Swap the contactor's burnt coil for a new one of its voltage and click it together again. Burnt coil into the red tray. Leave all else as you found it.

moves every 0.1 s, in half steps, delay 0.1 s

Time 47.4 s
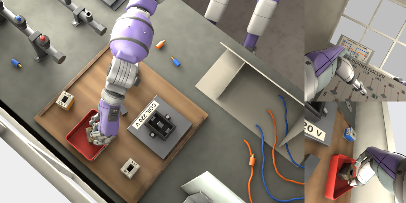C572 R472760308438577486522500402031t516515625i516577626m506545563r490543556e515718409 L651710336405530495506537593096t515512623i521394624m504394625r487393622e684746421

R472482535500536500500t500495500m500500506r500497507
R466494539500540500500m500500506r500499506
R466500539500540500500m500500506r500500504
R466500539500540500500t500501500
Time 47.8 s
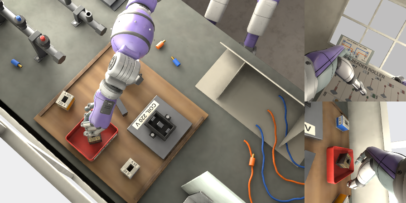C572 R466757317437578503496500400040t516508625i516584626m506544571r490540564e514719411 L651710336405530495506537593096t515512623i521394624m504394625r487393622e684746421

R466500539500540500500r500500501
R464500538502540500500r500500501
R466500537502538502500
R470500533500534502500
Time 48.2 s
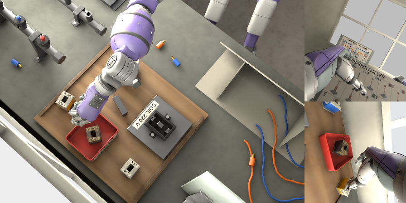C572 R459757325441578520468500405040t516509625i515584626m506544574r490540566e515720410 L651710336405530495506537593096t515512623i521394624m504394625r487393622e684746421

R477500526500528500500
R482500518500520500500
R491500509
hold
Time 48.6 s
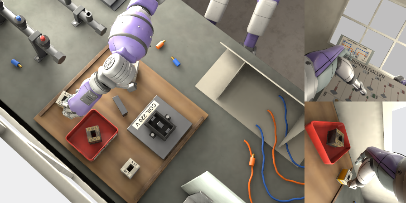C572 R454757331445578530452500412040t516509625i515584626m506544574r490540566e516718408 L651710336405530495506537593096t515512623i521394624m504394625r487393622e684746421

hold
hold
R491514505
R481528512
R474536515
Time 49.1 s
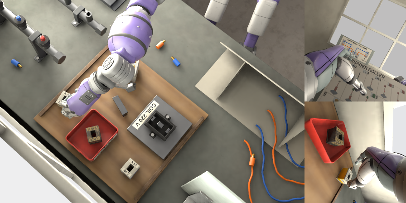C572 R453759331445578530452500412040t516509625i515584626m506544574r490540566e516718408 L651710336405530495506537593096t515512623i521394624m504394625r487393622e684746421

R474534515t499502500i499499500
R478532514t499504500i499497500
R483526510
R489514505t500504500i500497500
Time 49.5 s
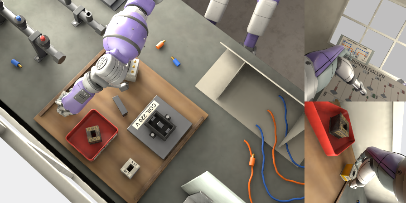C572 R448766334445578531452500412036t515512625i515582626m506544574r490540566e515719409 L651710336405530495506537593096t515512623i521394624m504394625r487393622e684746421

Rt500503500i500496500
R500500500t500503500i500495500
Rt500504500i500494500
Rt500504500i500493500
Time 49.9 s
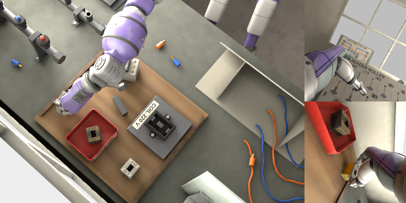C572 R447767335445578530452500412031t515515625i515577626m506544574r490540566e515718409 L651710336405530495506537593096t515512623i521394624m504394625r487393622e684746421

Rt500504500i500492500
Ri501493499
Rt501515497i502483496m500500498r500500498
Rt503527494i504474492m500500497r500500497
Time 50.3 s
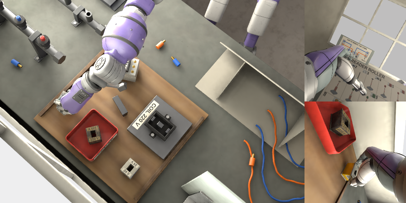C572 R447767335445578530452500412028t515516625i515573626m506544574r490540566e515718409 L651710336405530495506537593096t515512623i521394624m504394625r487393622e684746421

Rt503531492i504472491m500500497
Rt503532491i504471490m500500497r500500497
Rm500500497r500500497
R500498500m500500497
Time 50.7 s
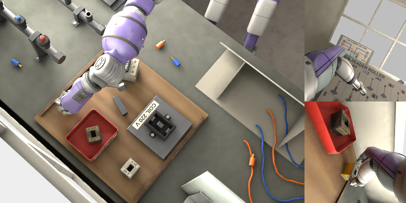C572 R447767335445578530452500412025t515517624i515572626m506544570r490540562e515718409 L651710336405530495506537593096t515512623i521394624m504394625r487393622e684746421

R500492500t503530492m500500497r500500497
R500484500
R500464500t502530492m500500497r500501497
R504444500
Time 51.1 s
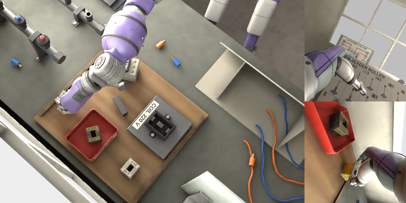C572 R448765335445578531452500412025t515518625i515572626m506544567r490540559e514718410 L651710336405530495506537593096t515512623i521394624m504394625r487393622e684746421

R523436494500490500500m500500497r500501498
R545446491500478500500
R562466487500468500500
R570488485500464500500m500501499r500501499
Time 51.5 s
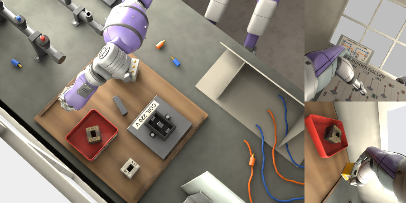C572 R453753333442578524461500408025t515518625i515572626m506544563r490542557e512720414 L651710336405530495506537593096t515512623i521394624m504394625r487393622e684746421

R576500484502460500500
R574500484500460500500
R574502484500462498500
R574502486500462498500
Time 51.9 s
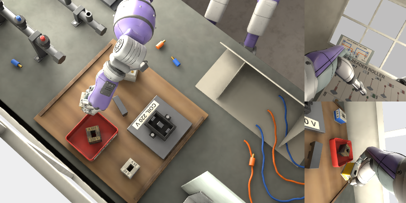C572 R469752329437577507488500401026t515518625i515572626m506545563r490542556e512725421 L651710335405530495506537593096t515512623i521394624m504394625r487393622e684746421

R572500484500462500500
R574500484500460500500
R572500486500462500500
R574500484500460500500
